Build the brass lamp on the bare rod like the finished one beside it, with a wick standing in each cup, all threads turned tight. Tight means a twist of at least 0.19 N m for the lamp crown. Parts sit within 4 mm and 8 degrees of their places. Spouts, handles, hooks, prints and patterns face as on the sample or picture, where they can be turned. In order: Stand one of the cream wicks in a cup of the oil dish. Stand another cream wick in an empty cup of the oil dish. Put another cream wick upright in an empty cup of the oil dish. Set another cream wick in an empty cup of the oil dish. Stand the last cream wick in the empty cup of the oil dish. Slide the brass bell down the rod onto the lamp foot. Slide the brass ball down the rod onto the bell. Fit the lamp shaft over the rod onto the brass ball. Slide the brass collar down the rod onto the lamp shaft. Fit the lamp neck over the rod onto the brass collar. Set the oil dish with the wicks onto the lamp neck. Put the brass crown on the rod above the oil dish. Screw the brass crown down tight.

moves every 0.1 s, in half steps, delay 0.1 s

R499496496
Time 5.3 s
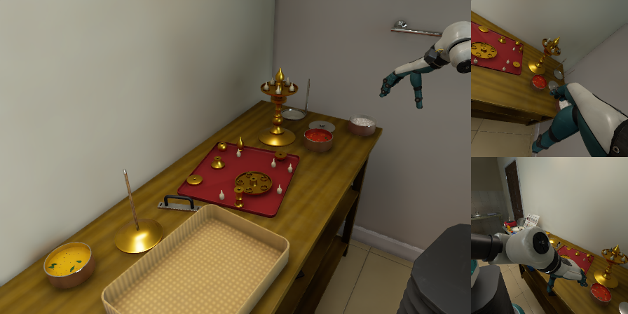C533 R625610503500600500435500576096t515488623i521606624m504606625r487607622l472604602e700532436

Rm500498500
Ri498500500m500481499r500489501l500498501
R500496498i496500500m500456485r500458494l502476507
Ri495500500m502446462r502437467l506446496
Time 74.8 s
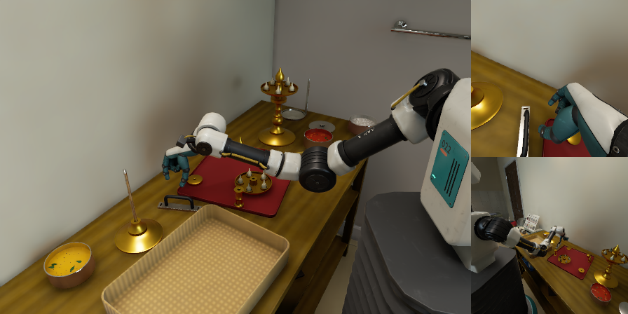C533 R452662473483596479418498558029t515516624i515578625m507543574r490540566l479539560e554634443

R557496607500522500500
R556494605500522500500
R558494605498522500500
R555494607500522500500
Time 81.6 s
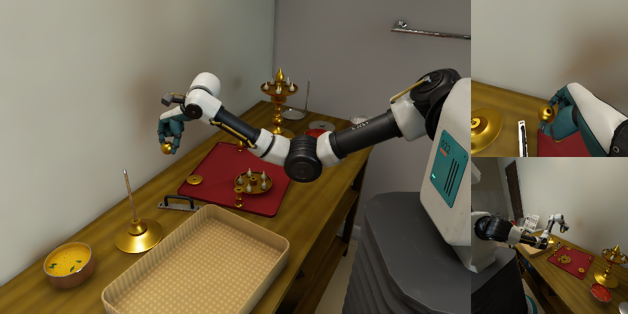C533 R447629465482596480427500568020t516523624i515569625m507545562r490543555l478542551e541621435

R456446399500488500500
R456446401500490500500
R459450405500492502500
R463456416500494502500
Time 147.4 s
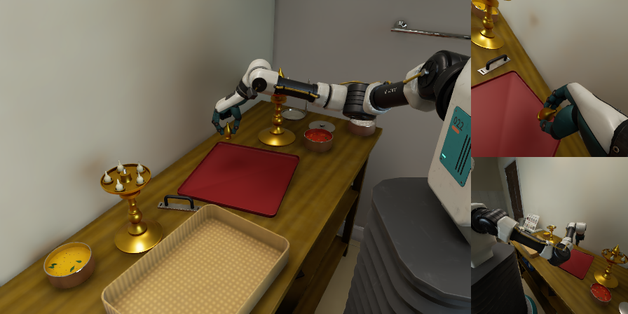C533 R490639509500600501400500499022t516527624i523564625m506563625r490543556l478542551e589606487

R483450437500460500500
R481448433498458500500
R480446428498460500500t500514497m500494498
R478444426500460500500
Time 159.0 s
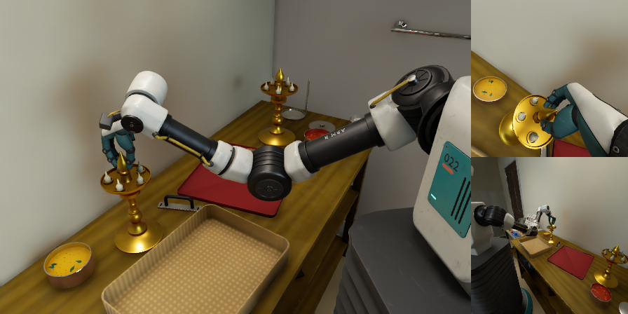C533 R430619429500600499425500566022t515527624i524564625m506564625r490540558l479540553e518610403

R504494501502624500500t503521494r500501499l500501499
R504494501502604500500
R504494501502578500500t502516496i499493498m500493498
R504494499t501506498i500498499m500498499l500499500
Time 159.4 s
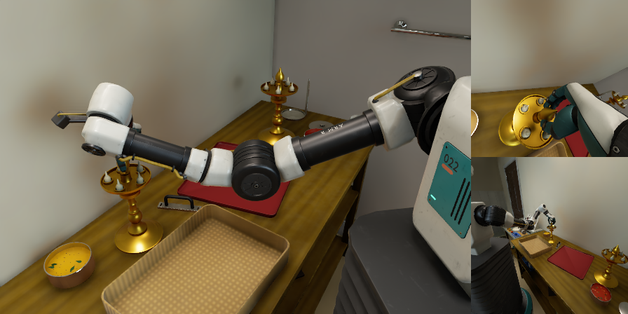C533 R430619429500600500485500599022t515527624i524564625m506564625r490541557l478541552e510598394

R504494499500510500500t500499500i500501500m500501500r500499500
R504494499500476500500t500497500i500504500m500503500
R504496499500450500500t500497500i500504500m500504500
R505498497500416500500
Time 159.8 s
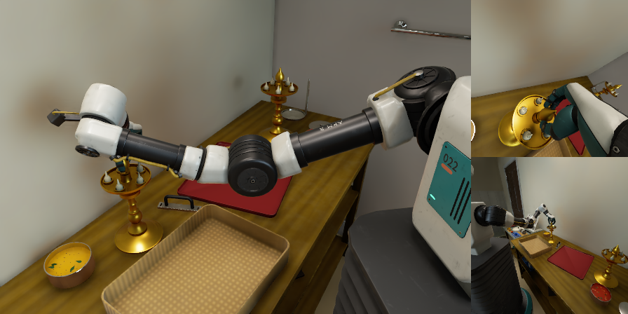C533 R431618429500600500477500597029t515523624i524567625m506567625r490540557l478540552e511600394

R503498496500392500500
R502496498500378500500i500502500m500502500r500500502l501499503
R502494498500374500500i499502500r500501505
R502496498500374500500r500500504
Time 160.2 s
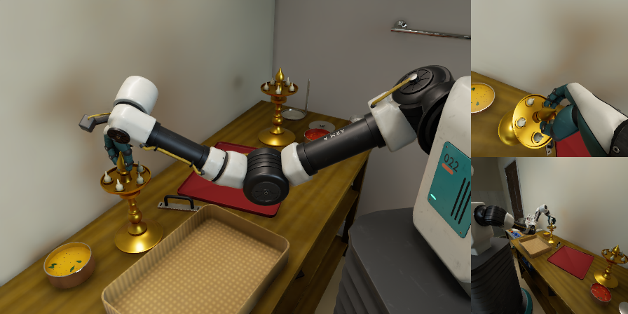C533 R431619429500600500418500557032t515523624i524570625m506570625r490540560l479539554e519611405

R503496496500372500500r500499503l500500504
R503496496500374500500r500500502l500500504
R503494496498372500500t500504500i500496500m500496500r500501504l500500504
R502494498498376500500
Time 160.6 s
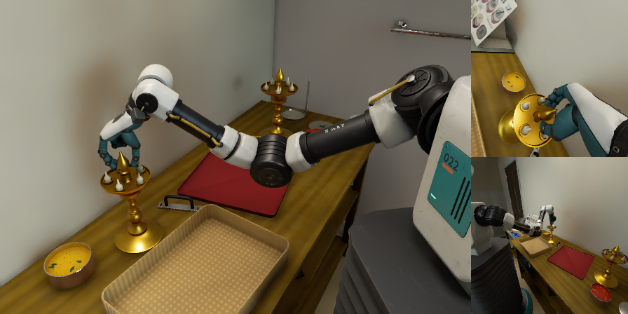C533 R431619429500600502401501489032t515523624i523570625m506570625r490540563l478539558e522611417

R502494498496382499500t500504500i500496500m500496500
R502496498496400499500t500503500i500501500m500501500
R503494496498422500500t500503500
R503494496500468502500t500505499i500497499m500497499
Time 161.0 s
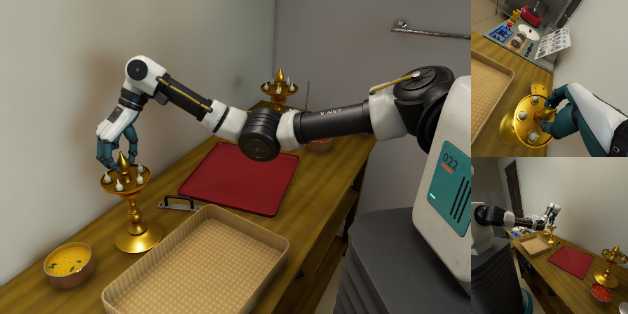C533 R430619429501600500433501426026t515527624i524568625m506568625r490541566l478539560e516597424

R503494496500518502500t501513497i499492499m500492498r500500497l501500497
R503498496500566500500t501521493i499489497m499489496
R502496498500594500500t501516496i499494499m499493498r500500497
R502496498500610500500i499493499m500492498r500500497l501500497
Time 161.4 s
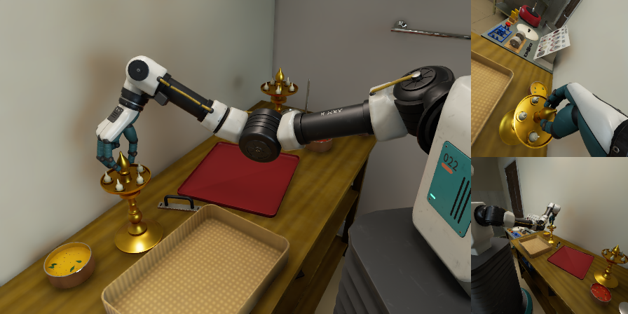C533 R430619429501600500417501444023t515528624i524565625m506566625r490541563l479539557e519601424

R502496498500620502500t502518495i499492498
R500498498500626502500t502520494i499491498m500490497r500500497l500500498
R502498500500630500500t503522493i498490497m499489496r499500497l500500498
R502498500500628500500l500500498
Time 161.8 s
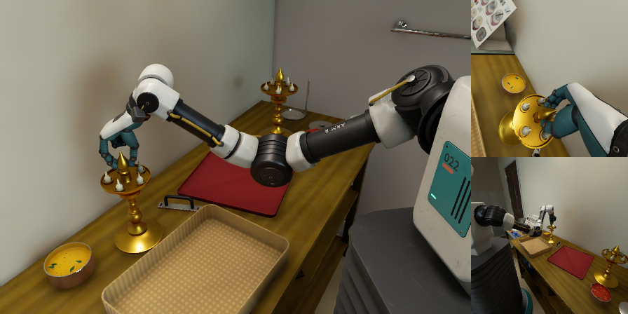C533 R430618429499600500402500521022t515528624i524565625m507565625r490540559l479539554e521612414

R502498500500628498500r500501498l500501498
R502496500502628498500
R504496501502630498500
R504496501502616498500t502523492i499491497r499501499l500501499
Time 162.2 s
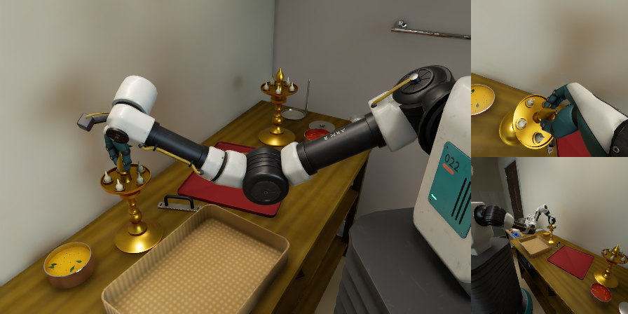C533 R430619429500600499449500586022t516527624i523565625m506565625r490541557l479540552e514606398

R504496501502594500500
R504496501502562500500
Rr500502499l500501499
R506496501500510500500
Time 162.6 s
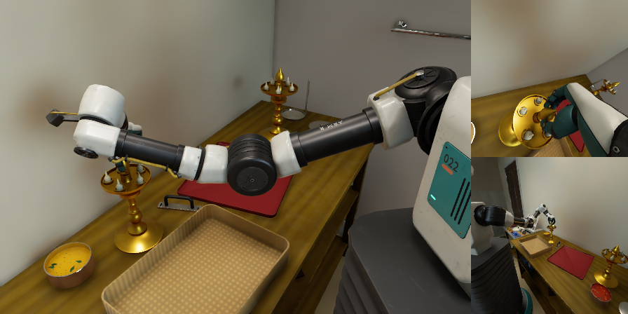C533 R430619429500600501492499600022t515527624i524564625m506565625r490542556l478541551e509596393

hold
hold
R504496501500496500500t502517495i499493498m500493497
R504496501500488500500t500506498i500498499m500497499
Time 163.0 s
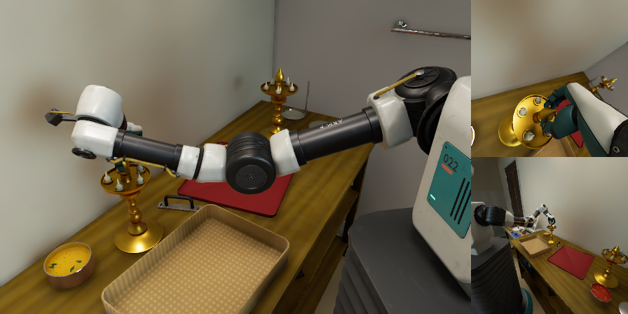C533 R430619429499600501494499600022t515527624i524565625m506565625r490543556l478542550e509595393

R504496499500470500500t500499500i500501500m500501500
R504496499498448498500t500497500i500503500m500503500
R502496498498416498500t499496500i500504500m500505500
R502496498500392500500t499497500i500503500
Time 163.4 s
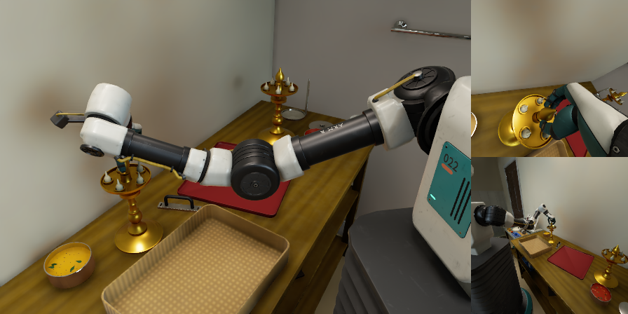C533 R431619429500600500472500596028t516524624i524567625m506567625r490543556l478542550e511600394

R502498498500378502500r500499502l500499501
R502496498500374500500i500501500m500501500r500498506l501498505
R502496498500372500500i500501500m500501500r500499504l500499504
R503494496500372500500t500501500r500497504l500500504
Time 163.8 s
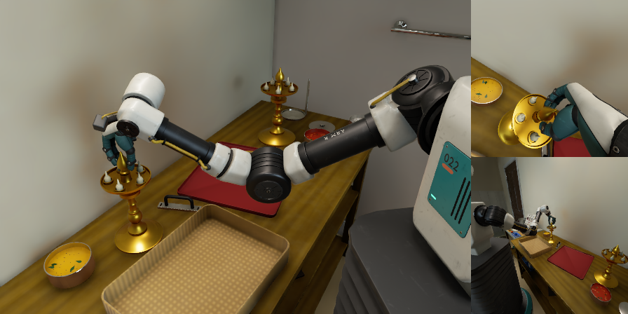C533 R431619429501600501408500539033t515522624i524570625m506570625r490542560l478540554e520612409

R503496496500372500500r500498504l501499504
R503494496498374500500t500505500i500496500m500495500r500499505l501499505
R502494498498378500500l501499503
R502494498496382499500t499505500i500496500m500495500
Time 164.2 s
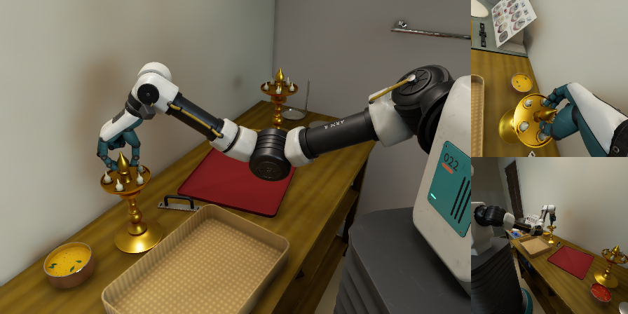C533 R431619429501600502405501468028t516525624i524568625m506568625r490540565l479539559e521608421

R502494498496400501500t499504500i500501500m500501500
R503494496498420502500t500501500i500499500m500499500
R505496497500468502500t501510497i499495499m500495498r500500499l500500499
R503496494500520500500t501518495i499491498m500490497r500500497l500500497
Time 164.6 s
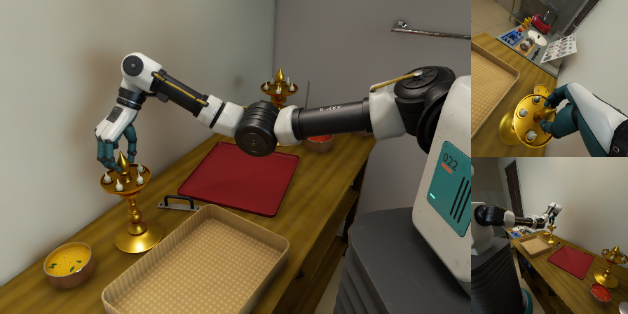C533 R430619429500600500441500419025t516527625i524567625m506566625r490540566l479539559e514592423

R503496496500566500500t501521493i499491497m500490496l501500497
R503496496500592500500t502521493r500500497
R502496498500610500500t503518494i499494498m500492497r500500497l501501498
R502496498500620502500t503520494i498492498m499491496l500500498
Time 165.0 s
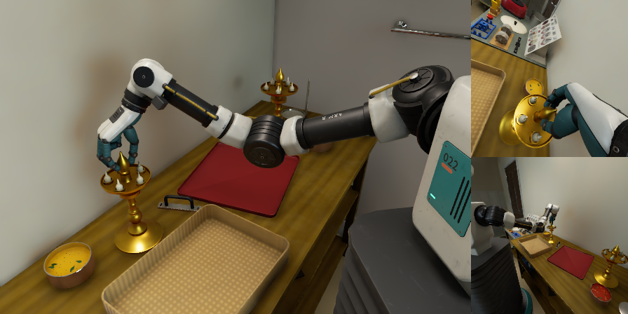C533 R430619429500600501413501452022t514528624i524565625m506565625r490540562l479539556e519602424

R500496498500626502500t503521493i498491498m499490496r500500497l500500498
R500496498500628500500t503521493l500500498
R500496500500630500500r500501497l500501498
R502496500502630498500
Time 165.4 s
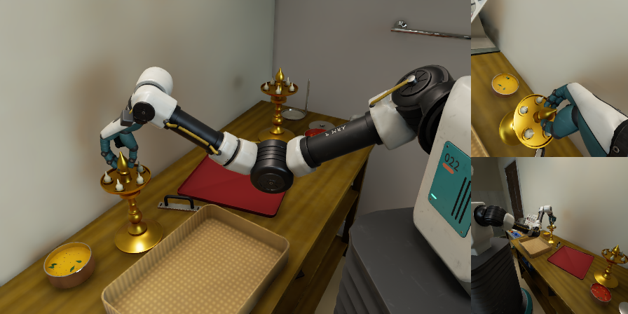C533 R431619429500600499408500540022t515528624i524565625m506565625r490540559l479540553e520612409

R502496500502630498500
R502496500502628498500r500501499l500501498
R502494500502616498500
R504494501502594498500
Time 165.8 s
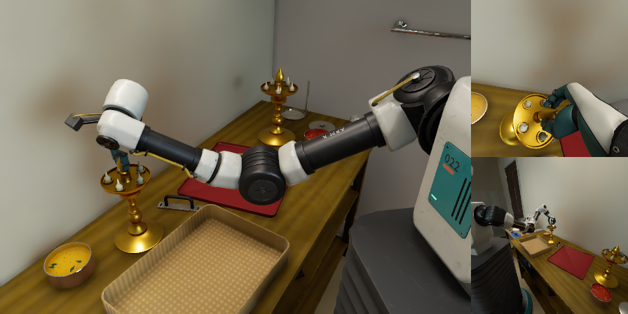C533 R430619429499600499458501591022t515528624i524565625m506565624r490541557l478541552e515606398

R504494501502560498500t502511497i499496499m500496498
R504494501502526498500t501500500i500501500m500499500l500500501
R504494499502492498500t500498500i500502500m500502500
R504494499500464500500t500497500i500504500m500504500
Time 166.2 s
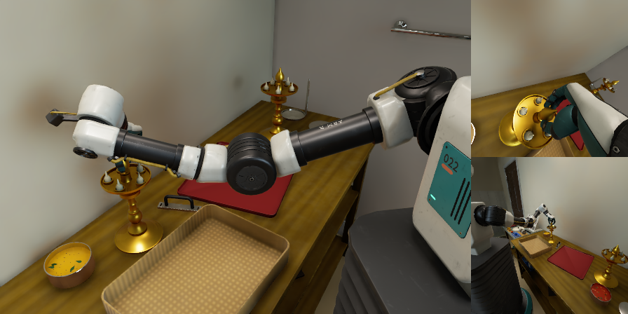C533 R430619429500600500489500599026t514525624i524566625m506565625r490541557l478541552e509596393

R504496499500434500500i500504500m500504500
R504496499500404500500i500502500
R502498498500382500500t500499500r500499501l500499501
R502496498500374500500i500501500m500501500r500499504l501498503
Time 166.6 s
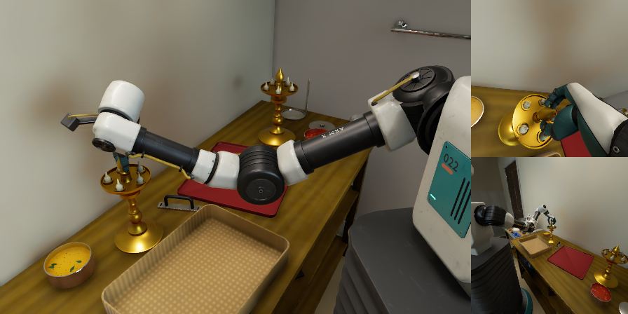C533 R431619429500600500438500579031t514523624i524569625m506569625r490541557l478541552e516609400

R502496498500374500500l500499502
R503496496500372500500m501501500l501499505
R503494496500374500500t501500500r500501504
R503494496500372500500l501500504
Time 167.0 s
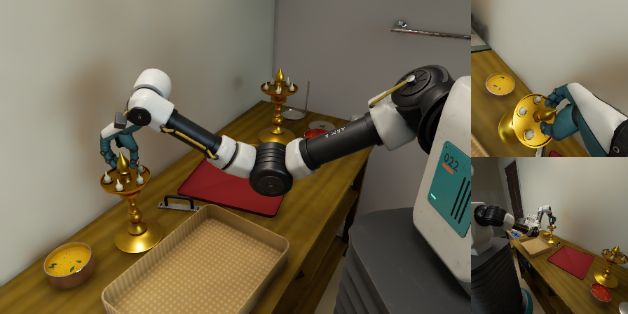C533 R431619429501600501400500509032t515523624i524570625m506570625r490541562l479539557e522611416

R502494498498376500500t500505500i500496500m500496500r500500504
R502494498498380500500
R502494498496390499500t500504500i500496500m500496500l500500501
R503494496498410500500t500504500i500501500m500501500
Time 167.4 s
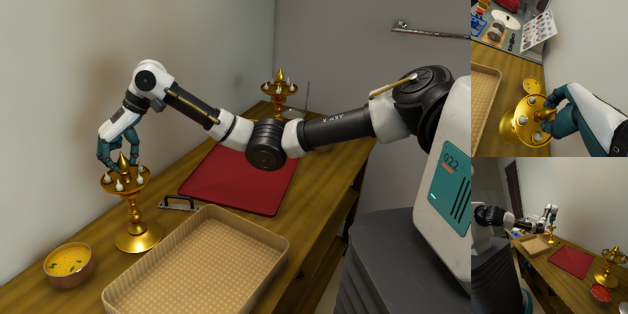C533 R430619429500600501423501436025t515527624i524567625m506567625r491541566l479539559e517599424

R503494496498444500500t500506499i500498500m500498500
R503496496500494502500t501514496i499494498m500494498r499500497l500500497
R503496496500542502500t501520493i499490497m499490496
R503496496500582500500t502522492r500500497l501500497
